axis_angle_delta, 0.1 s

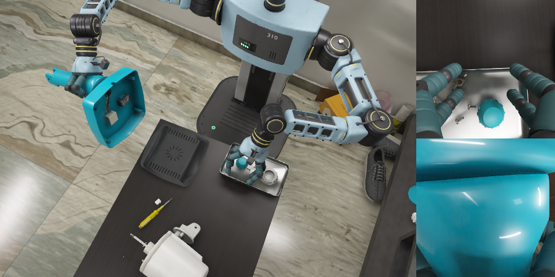R 587 -361 153, 69 36 -63, 73 -31 61, 17, tips 19 -18 110, 19 15 108, -19 10 107, -19 -9 106. L 523 132 37, 47 -12 -88, 0 -99 13, 56, tips 19 36 131, 19 -36 131, -19 -37 131, -19 36 131. Camera 1023 210 1157, -44 -17 -88, -46 89 5

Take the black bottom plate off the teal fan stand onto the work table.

right position: 0.0 0.0 0.1; rotation: 0.90 0.43 -0.03 0.3; gripper: 0.2; thumb: 0.0 0.7 -0.3; index: 0.0 -1.7 -1.9; middle: 0.0 -1.1 -1.0; ring: 0.0 1.3 -1.5
left position: 0.2 0.7 0.1; gripper: 5.6; thumb: 0.0 0.0 0.0; index: 0.0 0.0 0.0; middle: 0.0 0.0 0.0; ring: 0.0 0.0 0.0
